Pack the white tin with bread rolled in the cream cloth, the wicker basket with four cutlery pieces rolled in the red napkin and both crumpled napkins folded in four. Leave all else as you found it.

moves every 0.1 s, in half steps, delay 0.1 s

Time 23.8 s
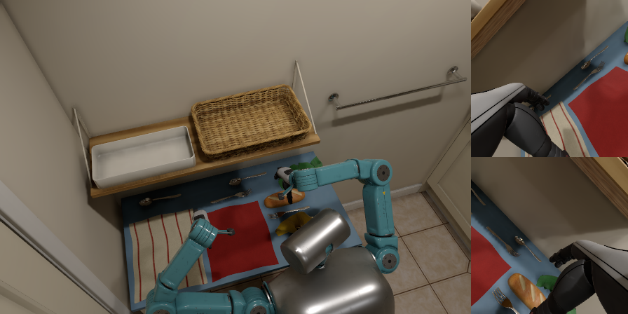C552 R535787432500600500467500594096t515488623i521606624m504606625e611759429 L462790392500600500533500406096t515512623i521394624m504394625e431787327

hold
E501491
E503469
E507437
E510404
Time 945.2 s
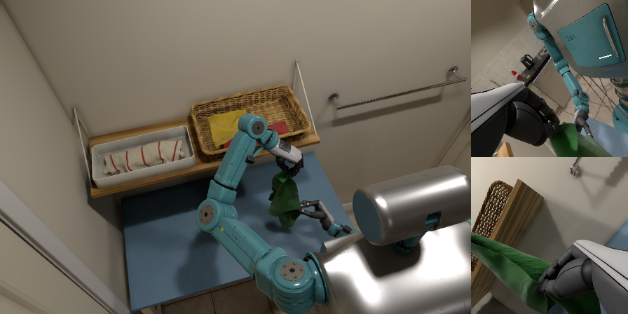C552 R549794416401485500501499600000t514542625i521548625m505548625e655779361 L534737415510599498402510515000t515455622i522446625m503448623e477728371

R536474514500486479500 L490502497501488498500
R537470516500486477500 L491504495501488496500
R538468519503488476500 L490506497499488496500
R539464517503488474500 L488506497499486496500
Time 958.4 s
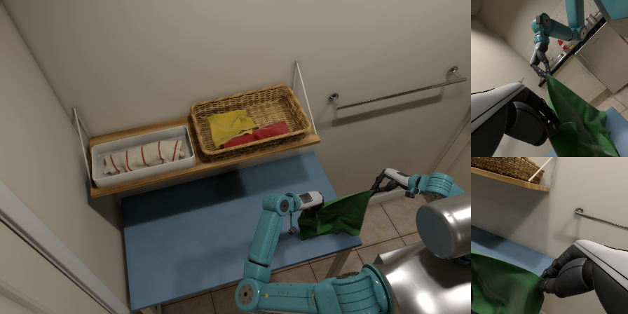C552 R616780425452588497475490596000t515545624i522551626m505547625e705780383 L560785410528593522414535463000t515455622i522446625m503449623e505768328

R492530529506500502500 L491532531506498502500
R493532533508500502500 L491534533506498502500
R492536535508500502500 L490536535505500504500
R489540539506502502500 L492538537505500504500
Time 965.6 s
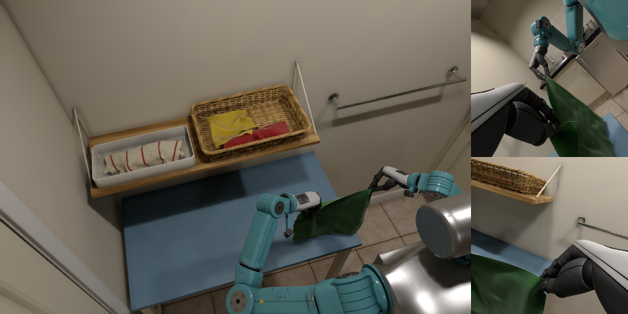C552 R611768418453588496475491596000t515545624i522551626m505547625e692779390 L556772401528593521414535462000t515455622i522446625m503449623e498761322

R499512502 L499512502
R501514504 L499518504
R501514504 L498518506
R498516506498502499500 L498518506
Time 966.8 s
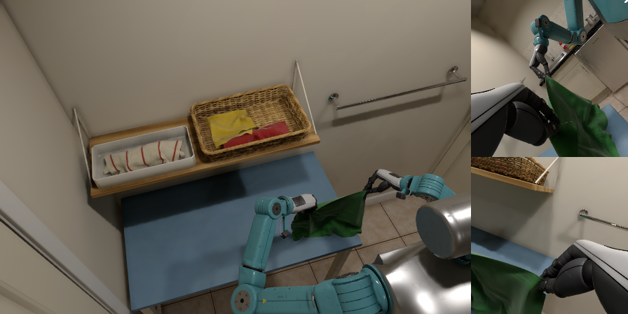C552 R609780424452588497476490596000t515545624i522551626m505547625e697782384 L554784407528593523414535462000t515455622i522446625m503449623e502766323

R494532529506500502500 L493530533504500501500
R493534533506500502500 L490532535505500504500
R493536533506500502500 L492536537505500504500
R492540535506500502500 L491538539506500502500
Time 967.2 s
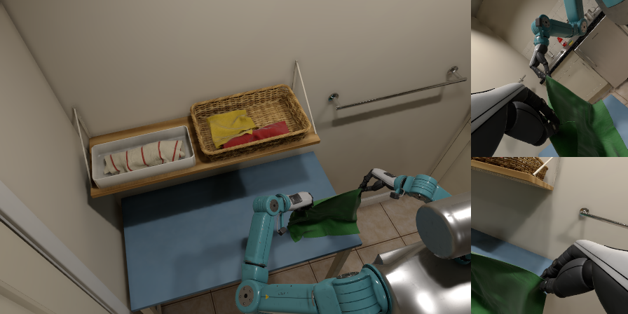C552 R608787430451587500476486596000t515545624i522551626m505547625e698783382 L552792415527593526414535464000t515455622i522446625m503449623e505769328

R491542539508500502500 L491540541508498502500
R491544541508500502500 L490542543508498502500
R493544542508502502500 L490544543505500504500
R493546542508502502500 L490544543505500504500
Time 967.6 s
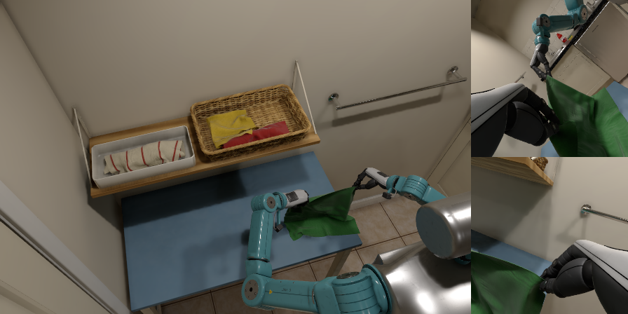C552 R606796439450587505476481595000t515545624i522551626m505547625e697784381 L550800424526592530413536465000t515455622i522446625m503449623e510772334

R493546542506500502500 L490542543506500502500
R491546539506500502500 L491542541506500502500
R491544539508500502500 L493542542505500504500
R494544538508500502500 L493540540505498504500
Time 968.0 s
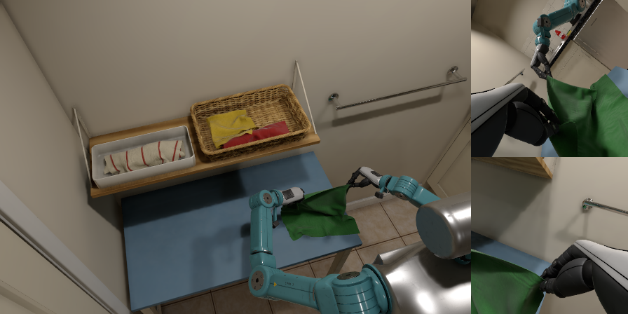C552 R604806448449586509476476594000t515545624i522551626m505547625e695785381 L548809433524591534413536467000t515455622i522446625m503449623e516774341

R494540538506500502500 L492538537506498502500
R492536535506500502500 L493534533506500502500
R493532531506500502500 L493530531505500504500
R494530529506500502500 L493526531505500504500
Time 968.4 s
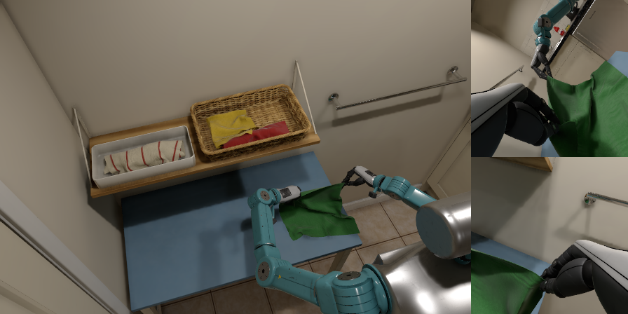C552 R603814455449585512476472593000t515545624i522551626m505547625e691785382 L547817440523590537412536468000t515455622i522446625m503449623e521773348

R494526528 L494524529
R494524528504502501500 L494520528504498501500
R495522526506502502500 L493520525506498502500
R496520522506500502500 L494518523
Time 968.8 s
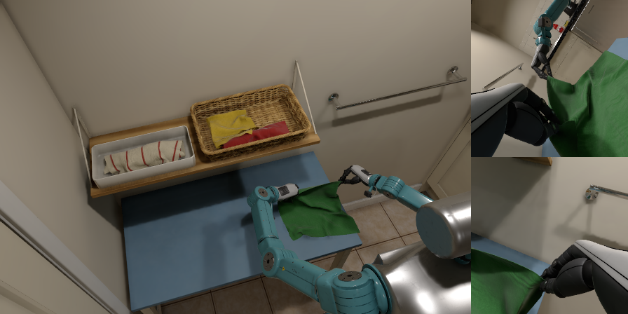C552 R601819461448584515477469592000t515545624i522551626m505547625e687785384 L546822446522589540412536469000t515455622i522446625m503449623e525772355

R498518522 L496516524503500503500
R496516522504500501500 L496514522503500503500
R495516519504500501500 L495514519
L497508512502500501500
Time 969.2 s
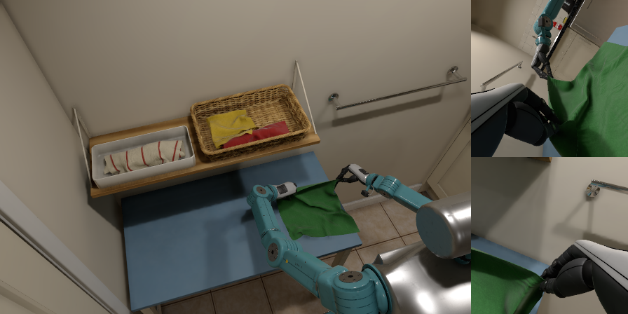C552 R601823466447583517477466591000t515545624i522551626m505547625e684784386 L545825451521588542412536470000t515455622i522446625m503449623e529768362

R501502504502500501500
hold
hold
hold
hold
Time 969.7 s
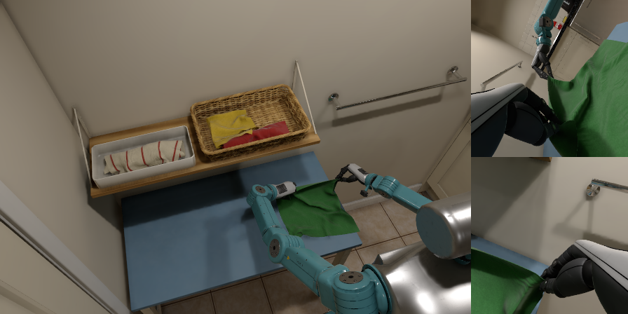C552 R601823466447583518477466591000t515545624i522551626m505547625e684784386 L545825451521588542412536470000t515455622i522446625m503449623e529767363

hold
R500494494502502492500 L502494494
R502486486502504484500e500506494 L506486487498500499500
R501478482502506480500 L507482481
R503478480502506480500 L507480481498500499500
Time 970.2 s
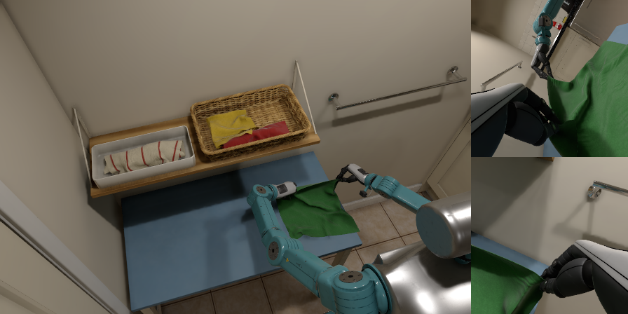C552 R601821465454586520476467591000t515545624i522551626m505547625e684785385 L545823450521588542412535469000t515455622i522446625m503449623e527770358

R504476478504506478500 L510478480496500499500
R506472477504508478500 L511474476
R507466473502508478500 L509472474497500497500
R509464469500506479500 L512468472495502496500
